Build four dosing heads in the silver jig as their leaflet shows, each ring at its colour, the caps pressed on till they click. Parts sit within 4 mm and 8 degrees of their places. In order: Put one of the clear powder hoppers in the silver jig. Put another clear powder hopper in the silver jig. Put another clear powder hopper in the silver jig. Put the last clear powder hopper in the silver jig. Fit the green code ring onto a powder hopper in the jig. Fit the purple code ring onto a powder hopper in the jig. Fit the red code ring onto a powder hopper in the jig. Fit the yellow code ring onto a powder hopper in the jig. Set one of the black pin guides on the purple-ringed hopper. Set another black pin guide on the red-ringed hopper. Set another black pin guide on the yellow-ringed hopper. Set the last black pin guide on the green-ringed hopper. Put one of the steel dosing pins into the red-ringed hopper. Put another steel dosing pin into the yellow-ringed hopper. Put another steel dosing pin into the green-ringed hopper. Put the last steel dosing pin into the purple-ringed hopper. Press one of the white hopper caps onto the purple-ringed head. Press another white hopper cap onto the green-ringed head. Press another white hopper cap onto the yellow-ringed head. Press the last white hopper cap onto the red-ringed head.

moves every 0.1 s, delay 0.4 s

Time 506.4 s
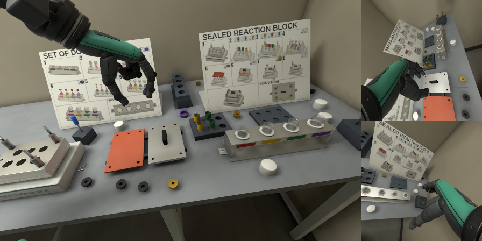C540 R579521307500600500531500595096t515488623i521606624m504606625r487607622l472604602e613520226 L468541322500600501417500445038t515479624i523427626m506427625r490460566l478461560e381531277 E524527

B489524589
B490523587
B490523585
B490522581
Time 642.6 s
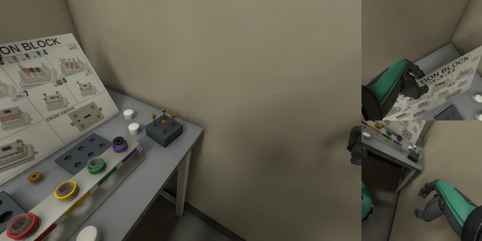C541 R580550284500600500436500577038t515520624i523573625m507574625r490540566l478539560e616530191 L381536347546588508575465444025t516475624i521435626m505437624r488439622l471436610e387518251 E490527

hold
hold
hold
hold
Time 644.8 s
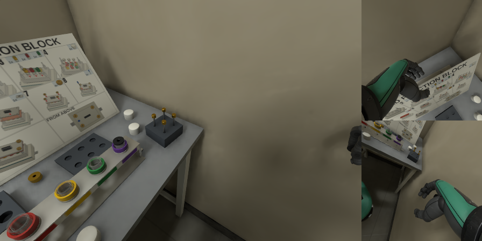C541 R580550284500600500436500577038t515520624i523573625m507574625r490540566l478539560e616530191 L378528349547588508575465444044t515483624i521424625m504424625r488424622l472422610e393513257 E490527

L507485473502512506500e480500477
L506491479501511505500e485500479
L505494485501508503500e490500486
L503497491500505502500
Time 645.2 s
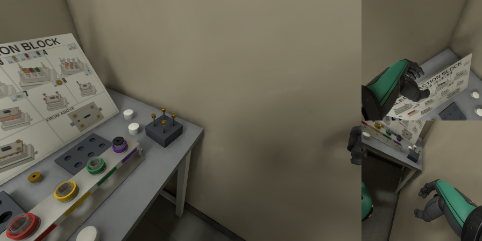C541 R580550284500600500436500577038t515520624i523573625m507574625r490540566l478539560e616530191 L378517344543590506572470438044t515483624i521424625m504424625r488424622l472422610e393509254 E490527

hold
L501499500500501500500
hold
hold
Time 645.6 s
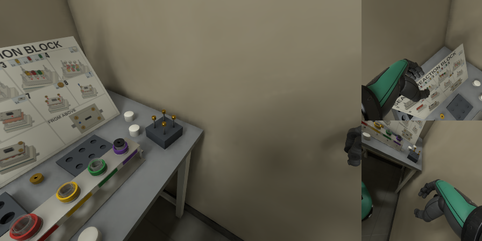C540 R579552285500600500436500577038t515520624i523573625m507574625r490540566l478539560e616531192 L381514336537593503565477427044t515483624i521424625m504424625r488424622l472422610e386511247 E490527

hold
B492500499
B479500499
L500498497 B463500499
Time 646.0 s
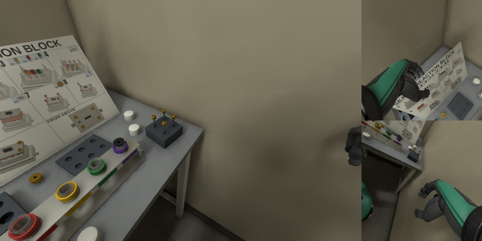C540 R579551284500600500436500577038t515520624i523573625m507574625r490540566l478539560e616531191 L381514335536593502563477426044t515483624i521424625m504424625r488424622l472422610e386511246 E490527

B451501499
B441501499
B437501499
B437500499
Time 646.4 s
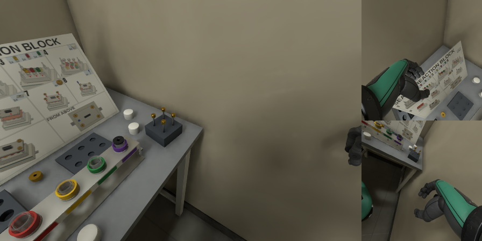C541 R580552284500600499436501577038t515520624i523573625m507574625r490540566l478539560e617530189 L381515335536593501563476426044t515483624i521424625m504424625r488424622l472422610e386510244 E490527

B442500499
B451500499
B463500499
B478500499
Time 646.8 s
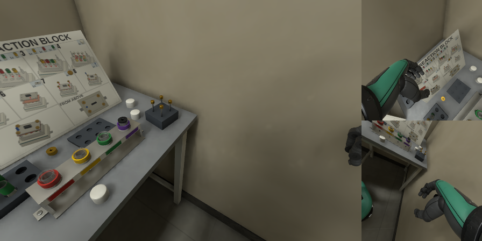C540 R579551285500600500436500577038t515520624i523573625m507574625r490540566l478539560e616531192 L381514335536593502563477426044t515483624i521424625m504424625r488424622l472422610e386511246 E490527

B492500502
B500500509
B501500518
B500500528
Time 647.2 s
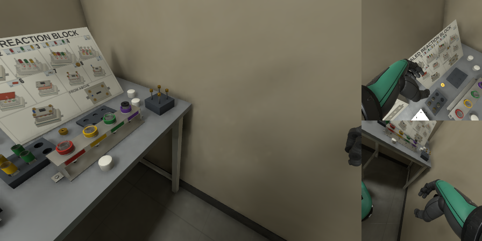C540 R579551285500600501436499577038t515520624i523573625m507574625r490540566l478539560e616531193 L381513335536593502563477426044t515483624i521424625m504424625r488424622l472422610e385511247 E490527

B500500538
B500500548
B500500556
B500500563
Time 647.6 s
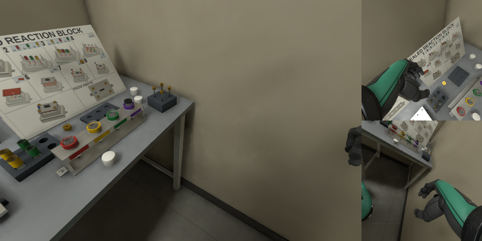C541 R579551284500600500436500577038t515520624i523573625m507574625r490540566l478539560e616530190 L381514335536593502563477426044t515483624i521424625m504424625r488424622l472422610e386511245 E490527

B501500570
B500500576
B500500581
B500500585
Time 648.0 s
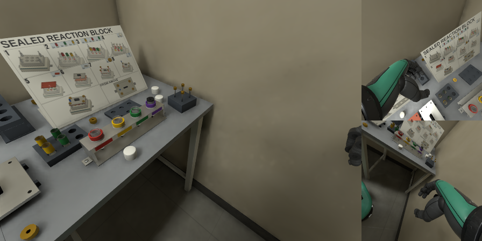C540 R579551284500600500436500577038t515520624i523573625m507574625r490540566l478539560e616531191 L381514335536593502563477426044t515483624i521424625m504424625r488424622l472422610e386511246 E490527

B500500587
B500500588
B500500588
B500500587
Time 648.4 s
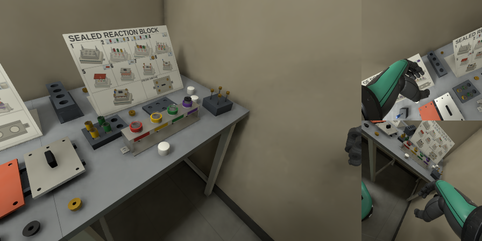C541 R579551284500600500436500577038t515520624i523573625m507574625r490540566l478539560e616530191 L381514335536593502563477426044t515483624i521424625m504424625r488424622l472422610e386511246 E490527

B500500584
B500500580
B500500576
B500500570
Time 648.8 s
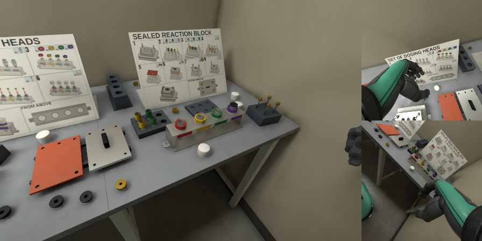C540 R579551284500600500436500577038t515520624i523573625m507574625r490540566l478539560e616531191 L381514335536593502563477426044t515483624i521424625m504424625r488424622l472422610e386511246 E490527

B500500562
B500500554
B500500546
B500500537
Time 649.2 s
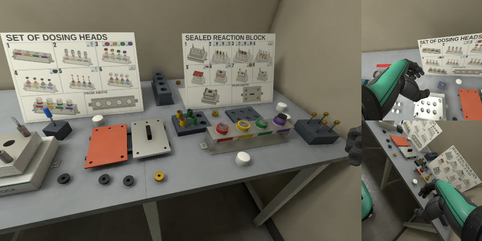C540 R579551284500600500436500577038t515520624i523573625m507574625r490540566l478539560e616530191 L381514335536593502563477426044t515483624i521424625m504424625r488424622l472422610e386511246 E490527

B500500527
B500500517
hold
hold
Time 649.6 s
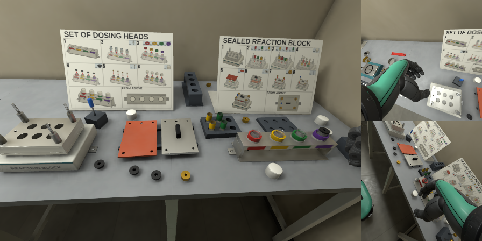C540 R579551284500600500436500577038t515520624i523573625m507574625r490540566l478539560e617531191 L381514335537593502563477426044t515483624i521424625m504424625r488424622l472422610e386511246 E490527

hold
hold
hold
E491502
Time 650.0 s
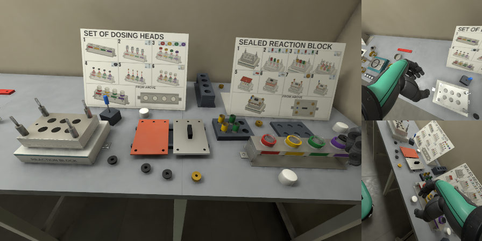C540 R579551284500600500436500577038t515520624i523573625m507574625r490540566l478539560e616531191 L381514335536593502563477426044t515483624i521424625m504424625r488424622l472422610e386511246 E490527

E469506
E445511
E434513
E446511
hold
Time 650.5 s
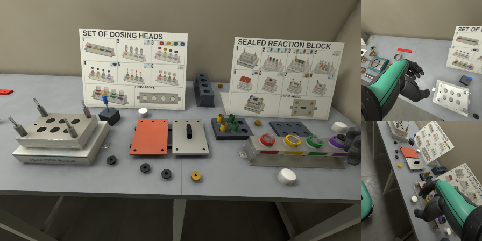C541 R579551286500600500435500576038t515520624i523573625m507574625r490540566l478539560e617531193 L379514333536593502564477427044t515483624i521424625m504424625r488424622l472422610e386511244 E489527

hold
hold
hold
hold
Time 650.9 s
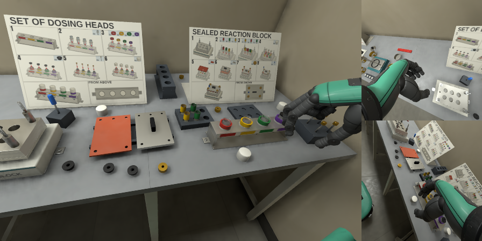C542 R563551303500600500420500560038t515520624i523573625m507574625r490540566l478539560e621530221 L358513304535593511579477443044t515483624i521424625m504424625r488424622l472422610e384510219 E476530

hold
R493500504
R484500509
R473500516500501500500
R464501522500502500500
R455502524500502500500
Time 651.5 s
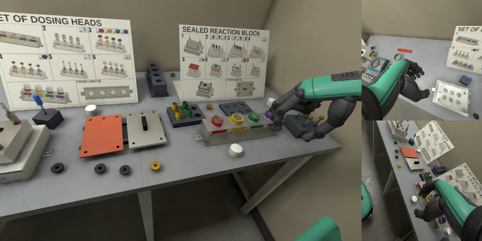C542 R560551305500600500418500557038t515520624i523573625m507574625r490540566l478539560e621530225 L356513300535593512581477446044t515483624i521424625m504424625r488424622l472422610e384510215 E474530

R451503524500502500500
R448503521501503501500
R447504519501503501500
R446506515501503501500
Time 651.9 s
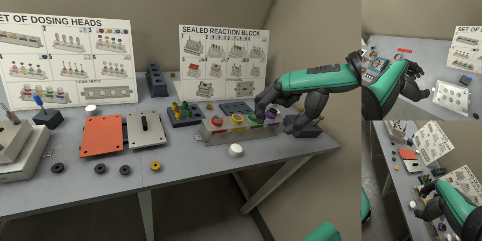C542 R551551310500600500419500558038t515520624i523573625m507574625r490540566l478539560e623526237 L356513300534593512581477446044t515483624i521424625m504424625r488424622l472422610e384510215 E474530

R446507513
R446508509501503500500
R445509506501503500500e455532565
R445510502501503500500e450527556
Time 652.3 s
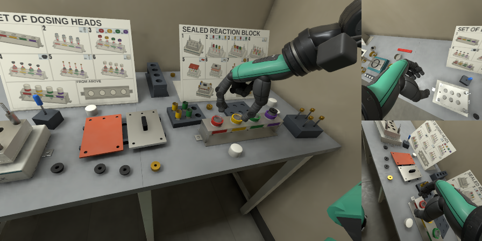C542 R531552319500600499421501561038t515520624i523573625m507574625r490540566l478539560e621524263 L356513300534593512581477446044t515483624i521424625m504424625r488424622l472422610e384510215 E474530

R445511499501502500500e448521547
R446513495501503500500e447518539
R446513492501503500500e446514533
R447514490e446512526
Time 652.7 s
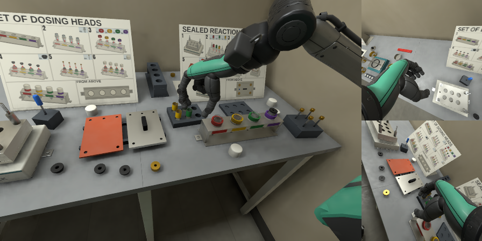C542 R509556323500600499423501563038t515520624i523573625m507574625r490540566l478539560e606536292 L356513300534593512581477446044t515483624i521424625m504424625r488424622l472422610e384510215 E474530

R448516488501502500500e446511521
R448516487501503500500e447509516
R449518485e448508512
R450519485500502500500
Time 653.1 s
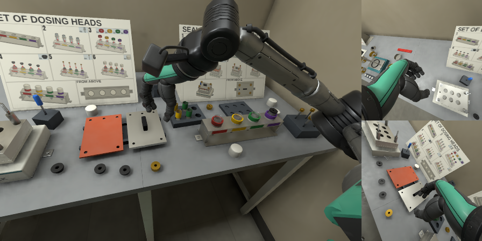C542 R487561321500600499425500566038t515520624i523573625m507574625r490540566l478539560e585544308 L356513300534593512581477446044t515483624i521424625m504424625r488424622l472422610e384510215 E474530

R451521484500503501500
R452522484501503501500
R454524483501503500500
R456526482
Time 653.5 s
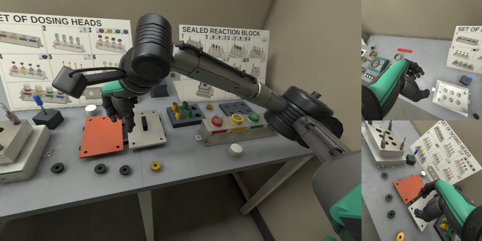C542 R466567316501600500427501568038t515520624i523573625m507574625r490540566l478539560e563548315 L356513300534593512581477446044t515483624i521424625m504424625r488424622l472422610e384510215 E474530

R458527481500502501500e460508491
R465526482501502501500e467507491
R472523485e473506491
R481518488
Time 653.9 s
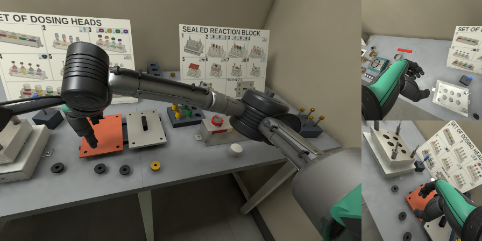C542 R447576309500600500429501571038t515520624i523573625m507574625r490540566l478539560e543551315 L356513300534593512581477446044t515483624i521424625m504424625r488424622l472422610e384510215 E474530

R488511492
R494505496
hold
hold
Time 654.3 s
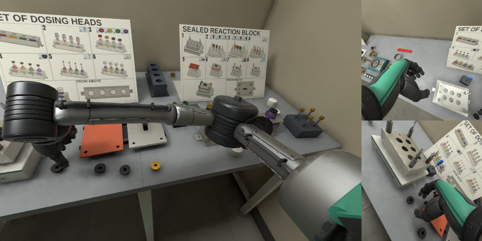C542 R432586302500600500431500573038t515520624i523573625m507574625r490540566l478539560e529554312 L356513300535593512581477446044t515483624i521424625m504424625r488424622l472422610e384510215 E474530

hold
R501501500
hold
R501503500
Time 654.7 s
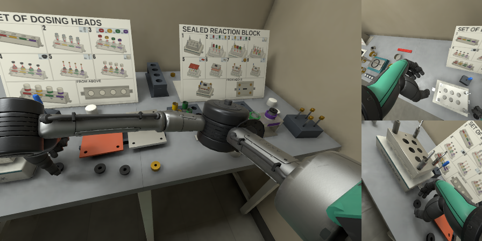C542 R429589300500600500431500573038t515520624i523573625m507574625r490540566l478539560e526556310 L356513300535593512581477446044t515483624i521424625m504424625r488424622l472422610e384510215 E474530

R501504500
R501506500
R501506500
R501506500
R500505500
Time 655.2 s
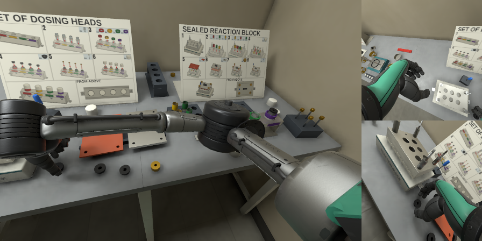C542 R429590300500600500431500573038t515520624i523573625m507574625r490540566l478539560e526556310 L356513300535593512581477446044t515483624i521424625m504424625r488424622l472422610e384510215 E474530

R500504500
R500503500
R500502500
R500502500
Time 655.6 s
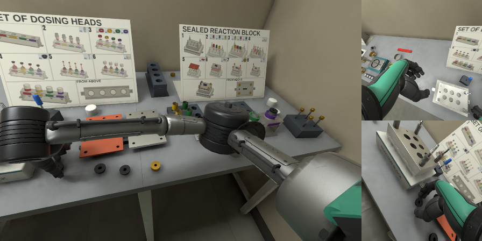C542 R429593300500600500431500573038t515520624i523573625m507574625r490540566l478539560e527557310 L356513300535593512581477446044t515483624i521424625m504424625r488424622l472422610e384510215 E474530

Ri500501500
R501503500
R500500500
hold
Ri501501500
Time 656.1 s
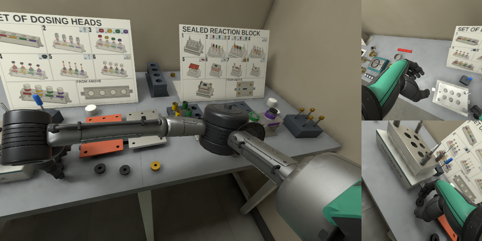C542 R429594300500600500431499573038t515520624i523573625m507574625r490540566l478539560e527558310 L356513300534593512581477446044t515483624i521424625m504424625r488424622l472422610e384510215 E474530

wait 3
R500499500
Rt500502500i499498500m500498500
Rt500508500i499492500m500492500
Rt500511500i500488500m500489500
Rt500511500i500488500m500489500
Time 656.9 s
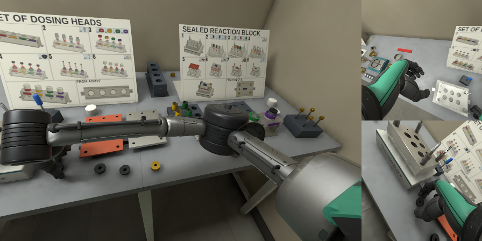C542 R429594300500600500431500573039t515520624i524574625m507574625r490540566l478539560e527558310 L356513300535593512581477446044t515483624i521424625m504424625r488424622l472422610e384510215 E474530

Rt500501500i500499500m499499500
Rt501506498i499499499m499499499r500500499l501500498
Rt501511496i499498498m499497497r500500497
Rt501511497i499496499m500495498l501500497
Rt501511497i499493498m500493498r500500497
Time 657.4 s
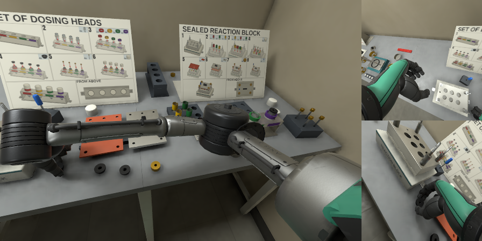C542 R429594300500600500431500573021t515528625i524564626m507565626r490540566l478539560e527558310 L356513300535593512581477446044t515483624i521424625m504424625r488424622l472422610e384510215 E474530

Rr500500497l501500497
Rt500510498r500500497
Rr500500497l500500498
Rm500495498r500500497l500500498
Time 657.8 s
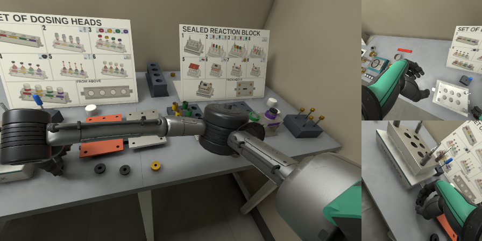C542 R429594300500600500431500573020t515530623i524565625m506565625r490540563l479539557e527558310 L356513300535593512581477446044t515483624i521424625m504424625r488424622l472422610e384510215 E474530

hold
R500497499i499495499r500501498l500501498
R500492499
R500484499
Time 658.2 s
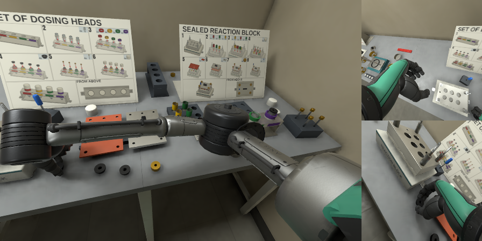C542 R429594300500600500431500573019t515529624i524564625m506564625r490540560l479539554e527558310 L356513300535593512581477446044t515483624i521424625m504424625r488424622l472422610e384510215 E474530

R501478500t501511497r499501499l500501499
R504473501
R509469503
R520468507r500502499l500501499
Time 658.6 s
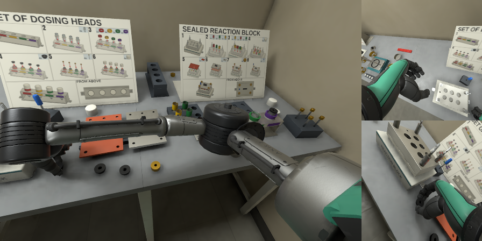C542 R429593300500600500431500573019t515529624i524564625m506564625r491541557l479540552e526557310 L356513300535593512581477446044t515483624i521424625m504424625r488424622l472422610e384510215 E474530

R534470512e528488511
R545476517e540491512
R549482519e547495510
R551489519499500499500e550499506
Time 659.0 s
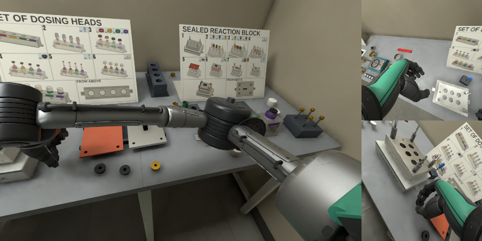C542 R431583301500600500431499573019t515529624i523564625m506564625r490541557l478541551e527554311 L356513300535593512581477446044t515483624i521424625m504424625r488424622l472422610e384510215 E474530

R552492519e553499502
R553494519e556499498
R554496519e558498493
R554497519e559497489
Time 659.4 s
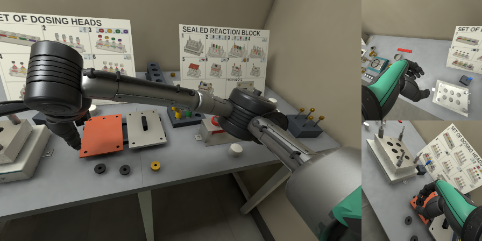C542 R446572307499600501431499573019t515529624i523564625m506564625r490543556l478542550e541550315 L356513300535593512581477446044t515483624i521424625m504424625r488424622l472422610e384510215 E474530

R553497519e559494484
R552497519
R552496519
R553497519
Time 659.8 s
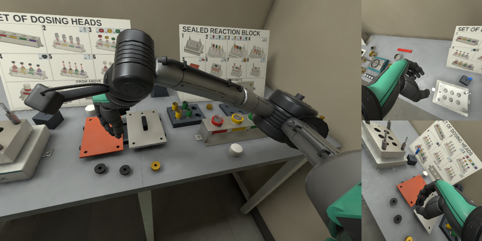C542 R467570314500600500431500573019t515529624i523564625m506564625r490543556l478542550e563550315 L356513300535593512581477446044t515483624i521424625m504424625r488424622l472422610e384510215 E474530

R553497519
R553497519
R553497519
R552498519
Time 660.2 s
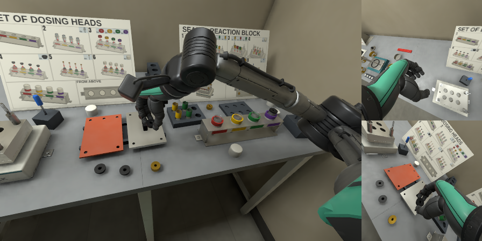C542 R488569322500600500431500573019t515529624i523564625m506564625r490543556l478542550e586547307 L356513300535593512581477446044t515483624i521424625m504424625r488424622l472422610e384510215 E474530

R552498518
R548499517
R542500515
R532502512500501500500e510488476
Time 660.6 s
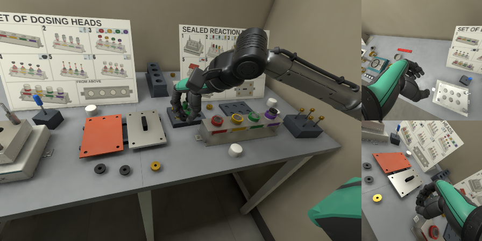C542 R509568330500600500431500573019t515529624i523564625m506564625r490543556l478542550e607539291 L356513300535593512581477446044t515483624i521424625m504424625r488424622l472422610e384510215 E474530

R522504508
R512503504
R505502501
R502500500
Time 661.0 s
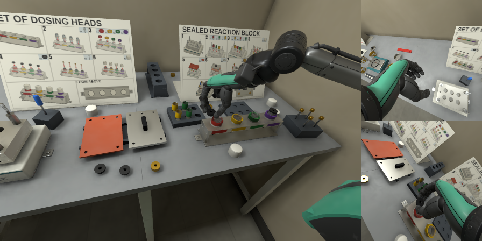C542 R528568337500600500431500573019t515529624i523564625m506564625r490543556l478542550e617528275 L356513300535593512581477446044t515483624i521424625m504424625r488424622l472422610e384510215 E474530

hold
hold
hold
hold
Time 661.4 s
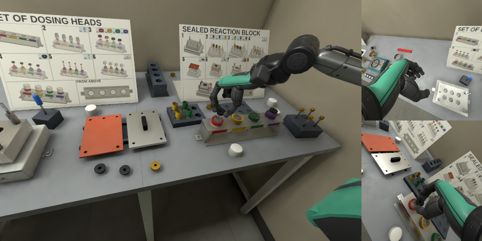C542 R535569339500600500432500573019t515529624i523564625m506564625r490543556l478542550e618526270 L356513300535593512581477446044t515483624i521424625m504424625r488424622l472422610e384510215 E474530

R499500500
R498500500
hold
hold
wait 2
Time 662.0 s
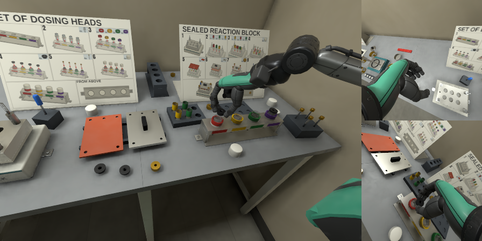C542 R535569339500600500432500573019t515529624i523564625m506564625r490543556l478542550e618526270 L356513300535593512581477446044t515483624i521424625m504424625r488424622l472422610e384510215 E474530

R499501499
R499503499
R499505499
R500505500
R500504500
R500503500
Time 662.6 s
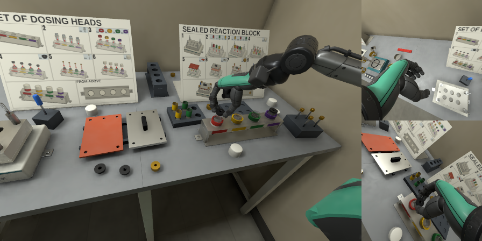C542 R534569339500600500432500573019t515529624i523564625m506564625r490543556l478542550e618526271 L356513300535593512581477446044t515483624i521424625m504424625r488424622l472422610e384510215 E474530

R500502500
R500502500
R500502500
R500503499
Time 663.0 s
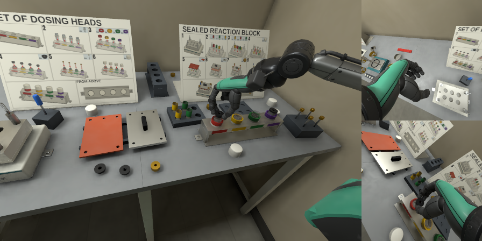C542 R534571339500600500432500573019t515529624i523564625m506564625r490543556l478542550e618526271 L356513300535593512581477446044t515483624i521424625m504424625r488424622l472422610e384510215 E474530

R500503499
R500503500
R500503500
R500503500
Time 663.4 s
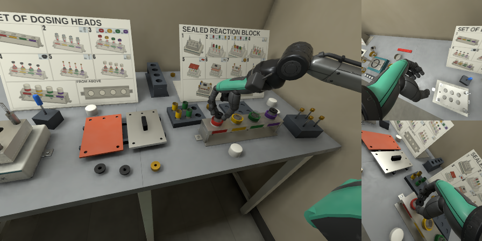C542 R534572339500600500432500573019t515529624i523564625m506564625r490543556l478542550e618526271 L356513300535593512581477446044t515483624i521424625m504424625r488424622l472422610e384510215 E474530

R500500500
hold
R500500500
hold
